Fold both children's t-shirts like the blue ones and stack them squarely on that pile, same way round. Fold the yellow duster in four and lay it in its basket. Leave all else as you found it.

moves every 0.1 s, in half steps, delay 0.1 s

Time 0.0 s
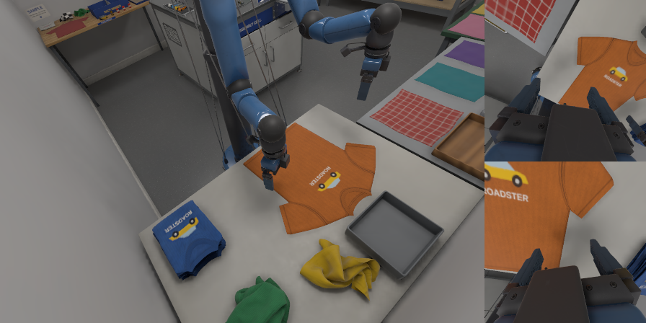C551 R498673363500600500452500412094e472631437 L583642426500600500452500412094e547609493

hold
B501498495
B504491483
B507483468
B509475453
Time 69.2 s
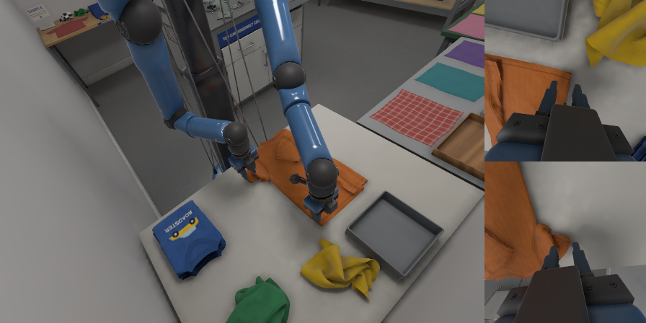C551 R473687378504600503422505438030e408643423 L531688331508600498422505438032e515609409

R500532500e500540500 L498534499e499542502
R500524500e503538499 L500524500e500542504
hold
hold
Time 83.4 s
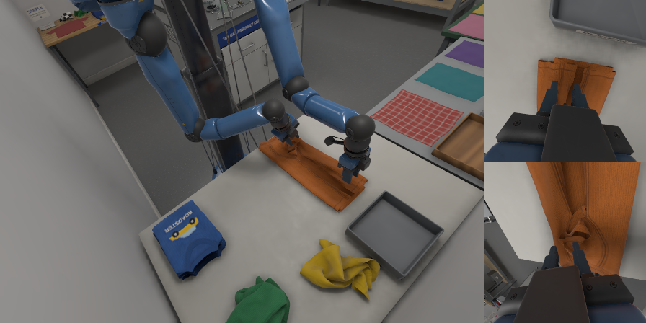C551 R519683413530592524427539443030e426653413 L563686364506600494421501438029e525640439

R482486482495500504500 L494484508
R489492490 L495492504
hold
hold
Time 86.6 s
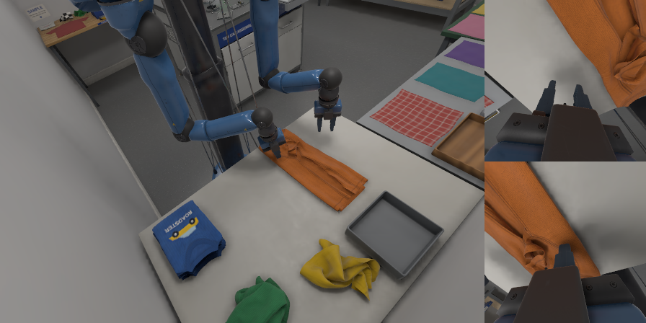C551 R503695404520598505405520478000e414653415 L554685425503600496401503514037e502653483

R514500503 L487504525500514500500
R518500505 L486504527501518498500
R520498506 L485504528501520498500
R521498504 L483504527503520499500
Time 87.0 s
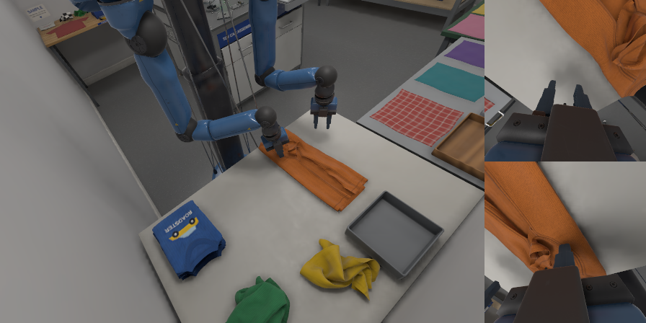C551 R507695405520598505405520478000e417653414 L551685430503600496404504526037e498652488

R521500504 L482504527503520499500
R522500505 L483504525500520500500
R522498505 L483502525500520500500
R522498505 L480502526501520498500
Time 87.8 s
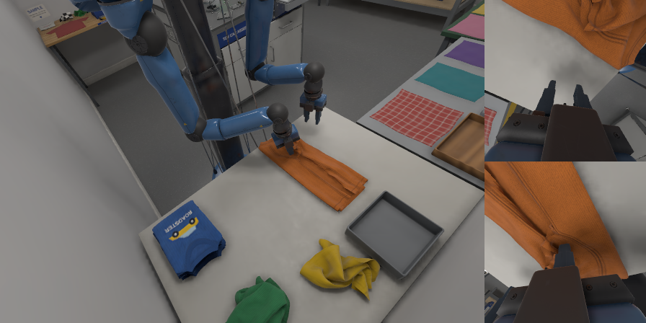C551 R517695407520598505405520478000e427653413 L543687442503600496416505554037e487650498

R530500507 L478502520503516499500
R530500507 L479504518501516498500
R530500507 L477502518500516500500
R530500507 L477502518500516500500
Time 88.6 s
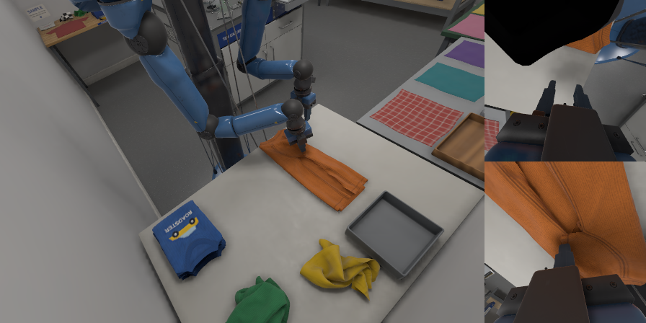C551 R529695410520598505405520478000e439651412 L535688449503600496431505572037e478645507

R503498499
hold
R500500500
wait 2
R494492499498494499500 L497500501500502500500
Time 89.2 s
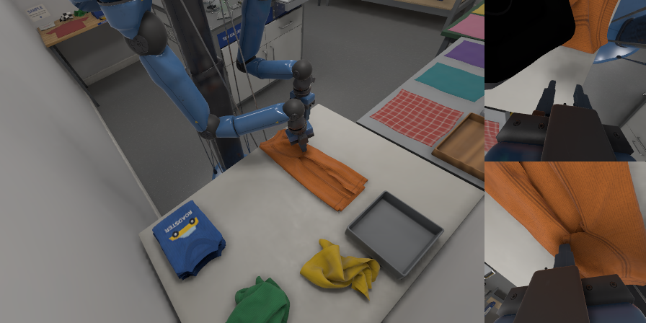C551 R530695410520598505405520478000e440651412 L534688449503600496432505573037e478644508

R488486496497488501510 L494500499
R486478493496482503507 L489500499501504498500
R482472491495478502508 L489502499501504498500
R478470491492474503500 L488502498500504500500
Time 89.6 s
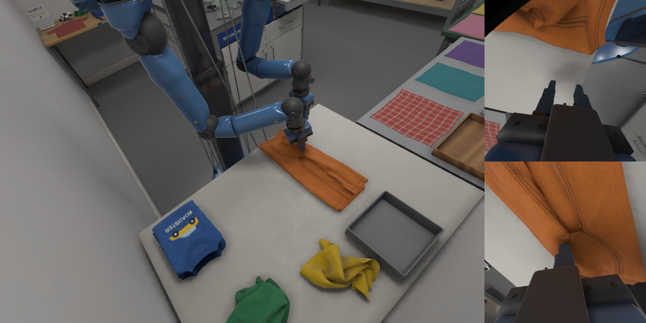C551 R528692409519598505407519469000e439651412 L533689449503600496433505574037e478644510

R477472492494472503500 L488502498500506500500
R476476494494472503500 L488502498500506500500
R476480494494472503505 L488502498500506500500
R478488495494472503500 L488502496500506500500
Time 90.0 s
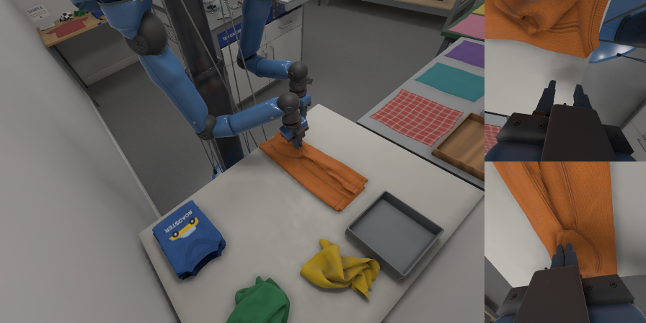C551 R523686407516599503415516450006e437651412 L530689449503600496436505577037e479643513

R477496497494472503503 L488502496
R478498500495472502500 L488502496
R478500500496470503503 L488500496
R475500500495470504500 L488500496
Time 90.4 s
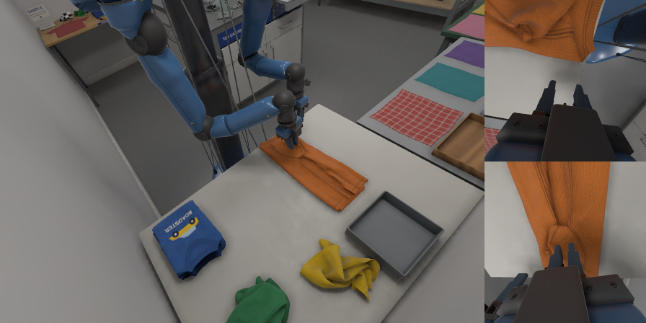C551 R518685407514599502428511432014e434652413 L527690448503600496438505578037e480642515

R475500500496472503503 L490502497
R474502502496472503500 L490502497
R473502504496470503500 L490500497
R473500504496470503500 L490500497
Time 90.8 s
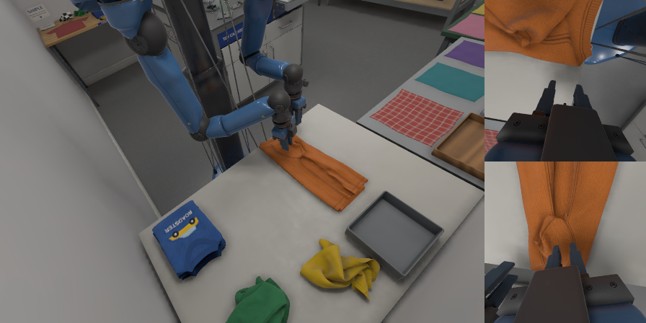C551 R512685407511599502445507417020e431652413 L525690448503600496438505578037e482642518

R473500504496472503505 L490500497
R474502507495472504500 L488500496
R474502507495472504503 L491500495
R474502507496472503500 L491502495
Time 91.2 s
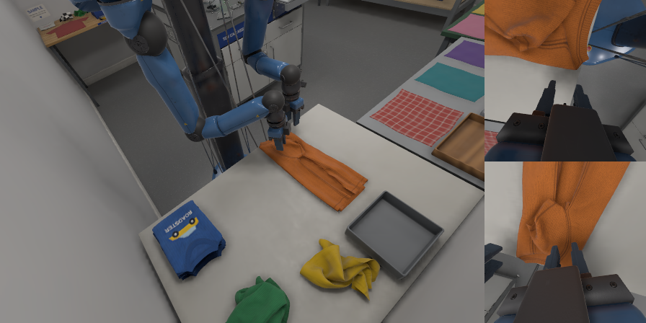C551 R506685408508600501465504406025e426653413 L523690447503600496438505578037e485642519

R474504507495470502503 L491502495
R475504509495470502500 L490500497
R477502510496472503503 L491500495
R477502510496472503500 L491502495
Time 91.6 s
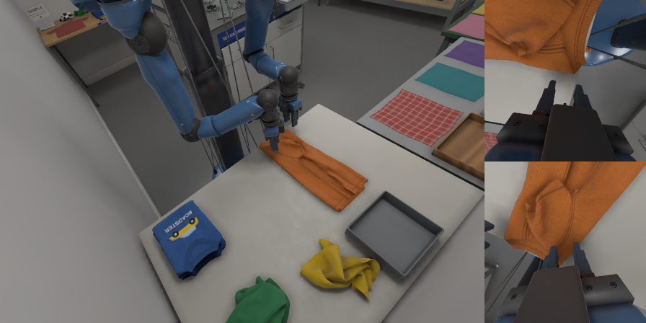C551 R500686410506600499488500401031e421653414 L521690446503600496438505578037e487642521

R477504510496472503500 L491502495
R478504511496472503500 L489502494
R480504512496470503504 L489502494
R482504513496470503500 L491502495
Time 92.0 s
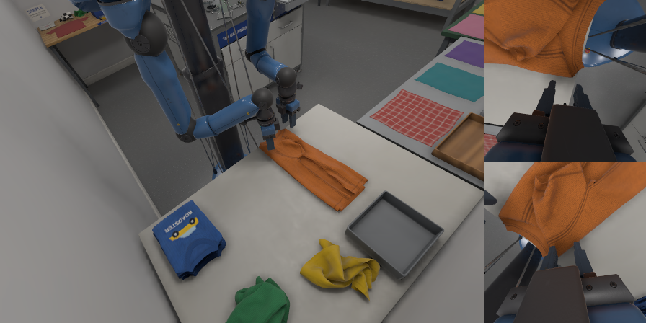C551 R495687413505600497510497401034e417653414 L519691445503600496438505578037e490642522

R483504511498472504500 L491502495
R482508513499472502500 L490504493
R484512514499470502500 L490504493
R484516514499470502500 L491504495
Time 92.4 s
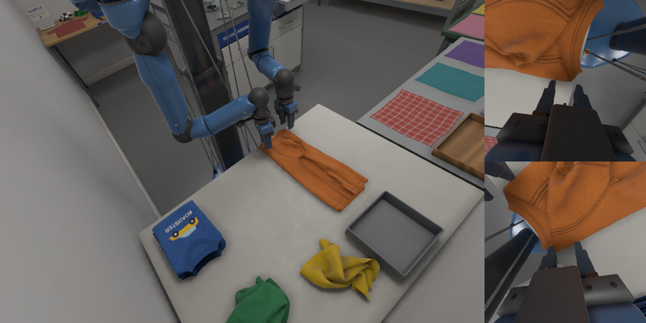C551 R491688416504600496532495405038e413653413 L517692444503600496438505578037e493642522

R484518514499472502500 L491506495
R486518513499474502500 L491508495
R489516512500476500500 L492506494
R490514511500480500500 L494504495
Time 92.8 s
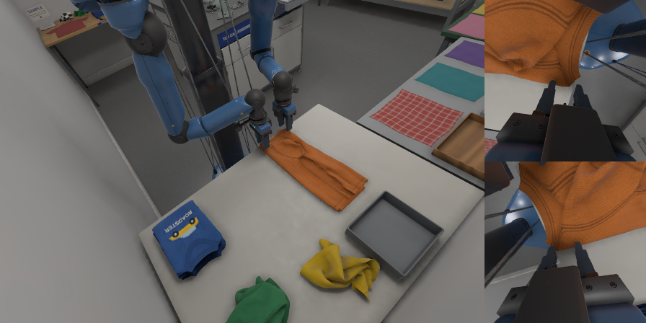C551 R488692419503600496552495415038e409652413 L515693443503600496438505578037e495642522

R492510507500486500500 L495504497
R495504504500492500500 L496502498
hold
hold
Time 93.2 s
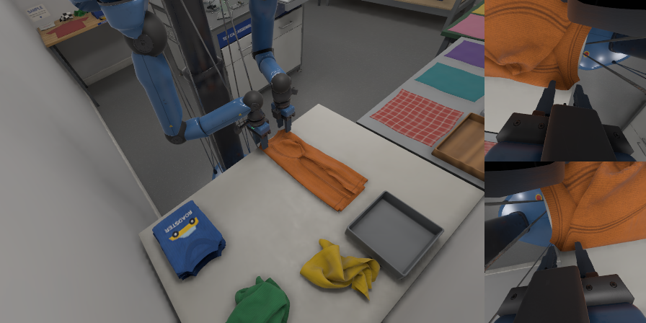C551 R486694421503600496562495422038e407652412 L513694442503600496438505578037e497642522

hold
R500504500 L500504500
R498514504 L497510501
R497520505 L496512503
R496518507 L495512504
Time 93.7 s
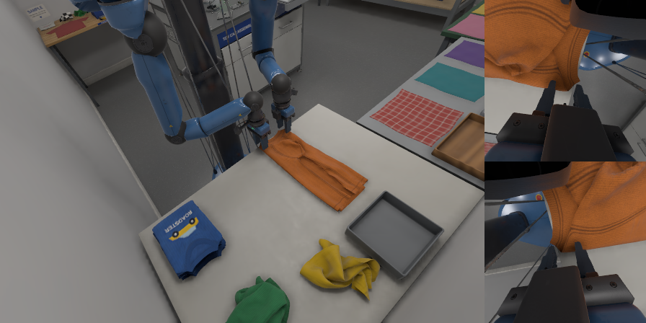C551 R486696421503600496562495422038e407652412 L513695442503600496438505578037e497642522

R497508505 L496508503
R499498502 L499504502
R499498502 L500502500
R500502500 L500502500
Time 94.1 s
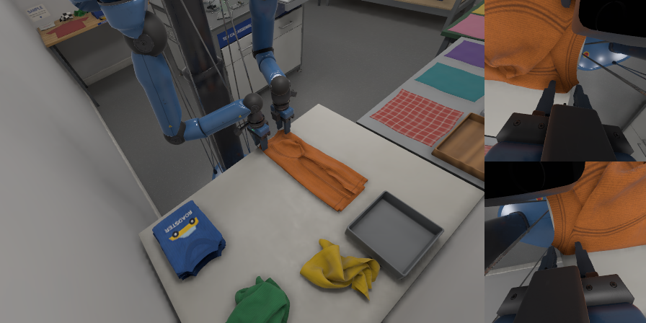C551 R486698422503600496562495422038e406652412 L513697442503600496438505578037e497642523

R500504500 L500504500
L500504500
R500502500500500500494 L501504498500500500496
R504502497 L502504496
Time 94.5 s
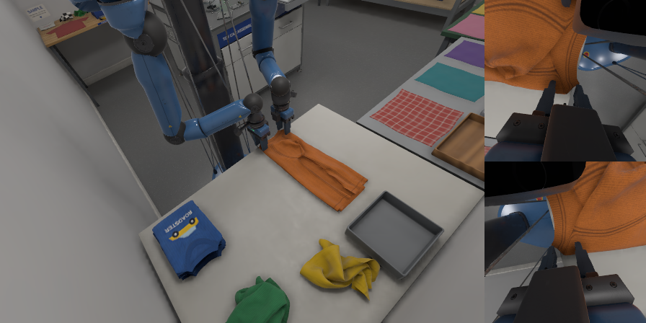C551 R486698422504600496562495422038e406652412 L513698442503600496438505578037e497642523

R505502496500500500490 L504504497500500500491
R503502495 L504502497
R502502496500500500490 L502500496500500500490
R502502496499500502494 L503502495
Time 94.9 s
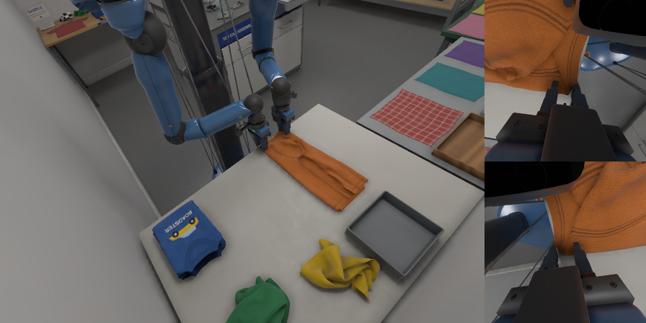C551 R487698421504600496562495422028e406652412 L513698442503600496438505578029e497642523

R505502496499500502490 L505502496500500500497
R505504496 L505502496
R502504496500500500494 L505504496500500500494
R503502495 L505502496
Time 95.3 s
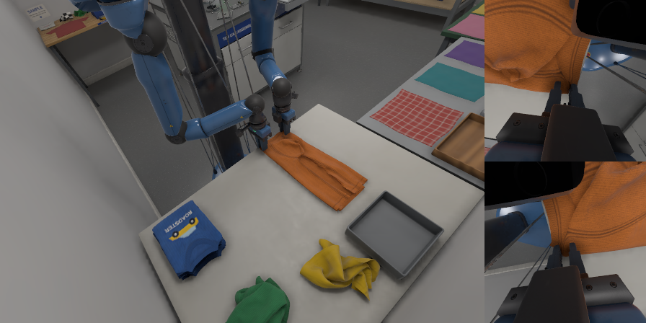C551 R487699421503600496562495422018e407652412 L514699441503600496438505578019e497643521

R503504495502500501495 L504502497500500500495
R505504496 L505504496
R505502496500500500496 L505504496500500500497
R505502496 L505504496
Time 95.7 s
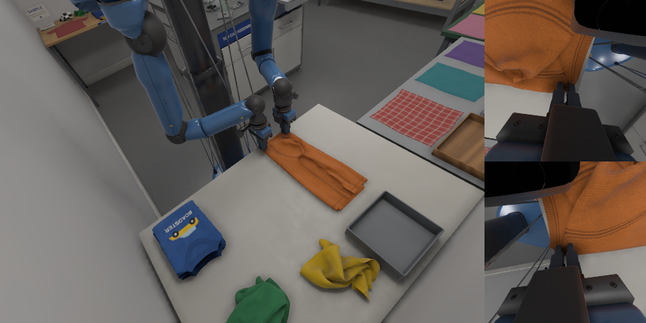C551 R488698420503600496562495422010e408652412 L515699440503600496438506578009e496643520

hold
R502504496
hold
hold
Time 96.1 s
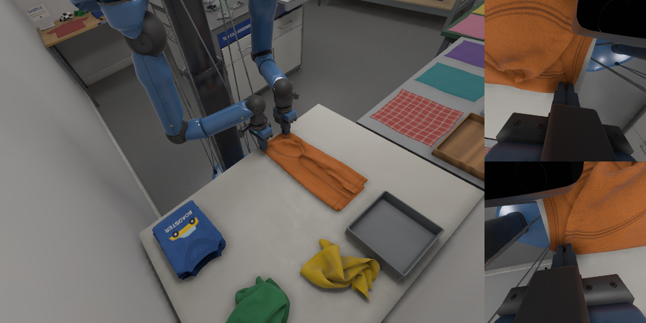C551 R488698419503600496562495422005e408652413 L515699439503600496438506578006e496644520

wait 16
L503506499
hold
L501504498
hold
L503504499500500500490
R501504498
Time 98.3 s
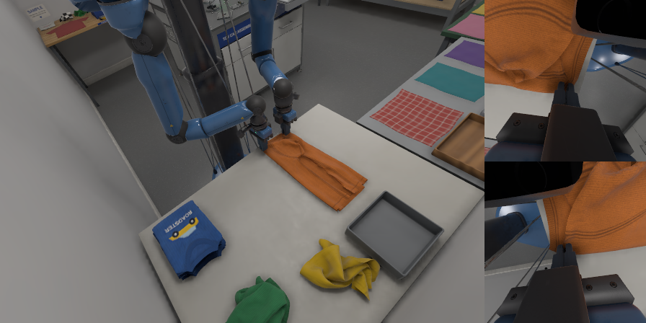C551 R488698419503600496562495422005e408652413 L515699439503600496438506578006e496644520

L500506500
hold
hold
L502504501
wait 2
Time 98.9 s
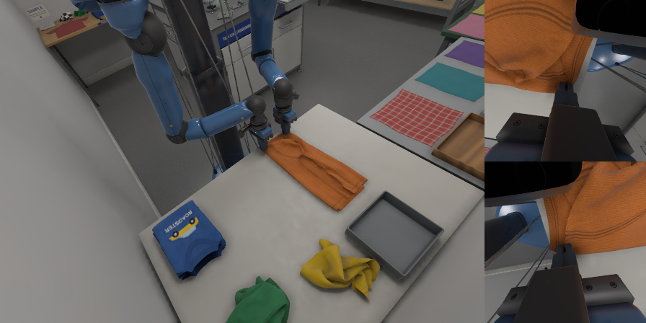C551 R488698419503600496562495422005e408652413 L515699439503600495438506578003e496644520

L502506501
hold
hold
L502504501503500499500
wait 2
L500506500
